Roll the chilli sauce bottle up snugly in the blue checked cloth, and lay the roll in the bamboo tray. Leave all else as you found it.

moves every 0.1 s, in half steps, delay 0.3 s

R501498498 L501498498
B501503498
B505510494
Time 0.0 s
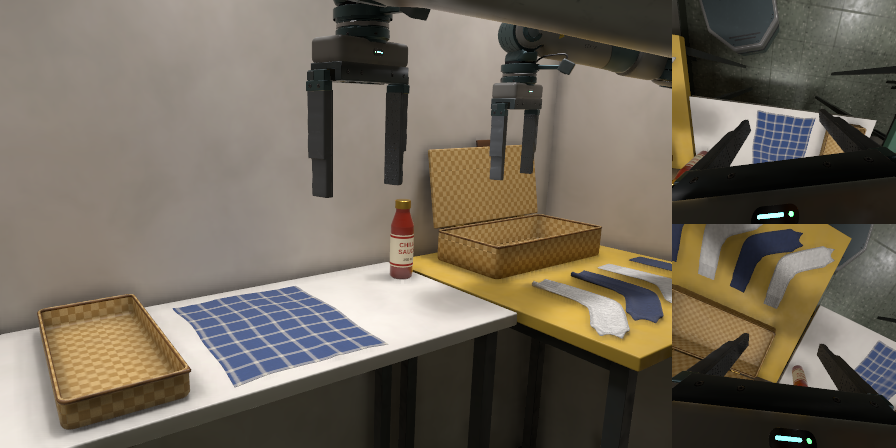C513 R585537513500600500434500425128e669481521 L506529415500600500434500425128e502475330

B510521488
B515532482
B519542476
B524549472
B527555468
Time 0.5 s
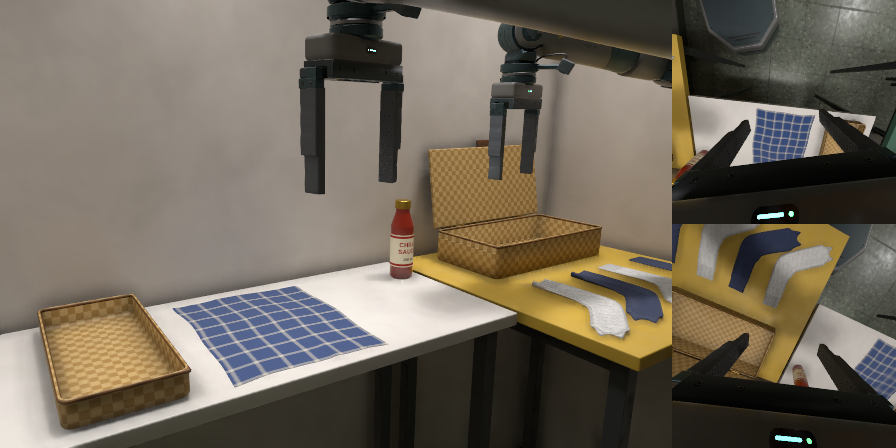C513 R583537512500600500431500427128e666482517 L501529417500600500431500427128e493475332

R503498499 L503498499 B529559465
B530562463
B530562463
B530560465
B528557467
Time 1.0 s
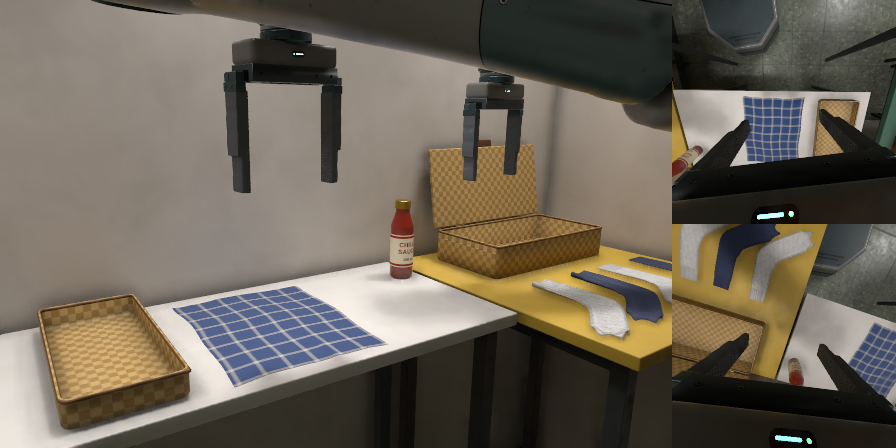C513 R572537509500600500424500435128e657482507 L480529422500600500424500435128e469475338

B525552470
B521545473
B517536478
B512526484
B507516491
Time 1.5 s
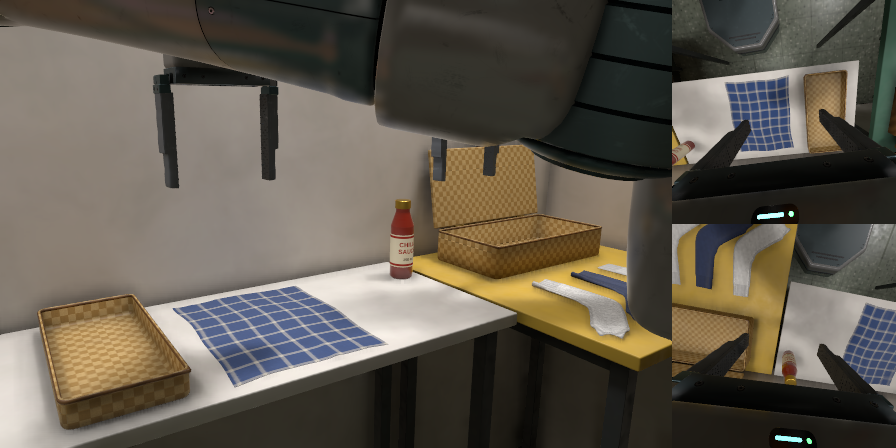C513 R558537506500600500416500445128e642482492 L456529432500600500416500445128e431475352

hold
hold
hold
hold
hold
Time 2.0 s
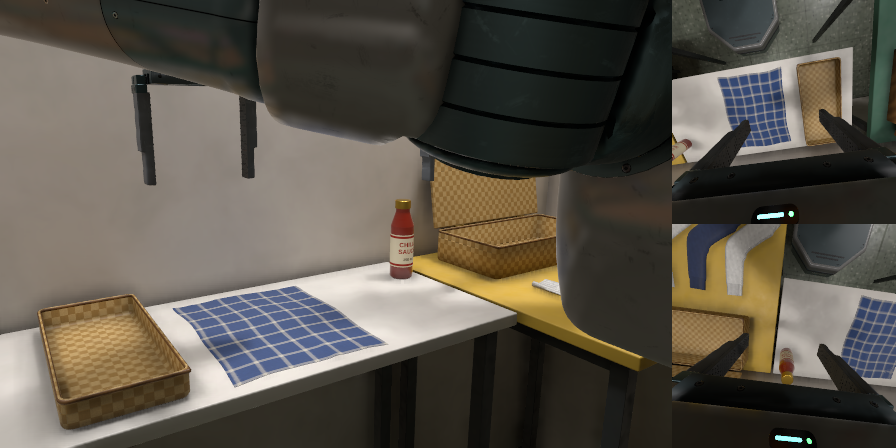C513 R556537506500600500415500448128e639481489 L451529435500600500415500448128e423475356

hold
hold
hold
hold
R496506503505502503500
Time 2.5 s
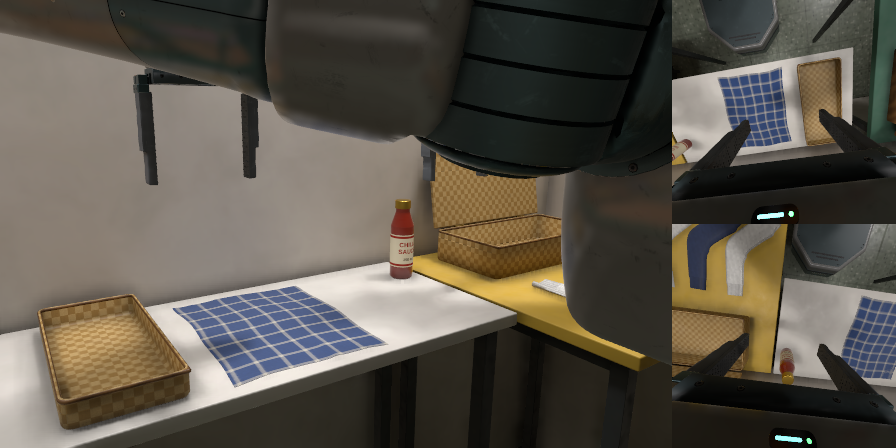C513 R556537506500600500415500448128e639482489 L451529435500600500415500448128e423475356

R487518507513504505493
R477534513524508511500
R468546517533512514495
R462554523539514517500
R460558524541514518496
R459556525541514520500
